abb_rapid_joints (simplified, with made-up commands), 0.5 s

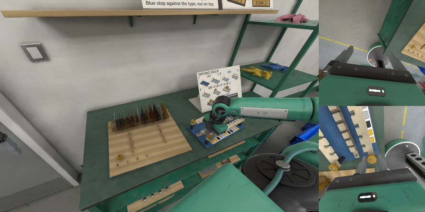R joints 62 101 -81 127 -98 72 125, 342 -501 83, 0 0 -100, -99 13 0, 33. L joints 98 55 -86 107 98 -98 53, 553 288 264, 0 0 -100, 0 -100 0, 110. Torso joints 620. Base. Head -32 38. Camera 127 -46 624, 67 -41 -62, -53 -85 0
T_ROB_R: MoveAbsJ [61.8,101.3,-81.2,127.4,-97.6,71.5,125.3], v10, fine, tool0;
T_ROB_R: g_MoveTo 32.5;
T_ROB_L: MoveAbsJ [98.2,55.1,-86.4,107.1,97.5,-98.4,52.7], v10, fine, tool0;
T_ROB_L: g_MoveTo 110.0;
Set_torso [620.4];
Set_base [0.0,0.0,0.0];
Set_head [-31.8,38.2];

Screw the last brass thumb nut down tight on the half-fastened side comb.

T_ROB_R: MoveAbsJ [62.8,102.0,-79.1,128.2,-95.6,74.0,124.7], v20, fine, tool0;
T_ROB_R: g_MoveTo 36.0;
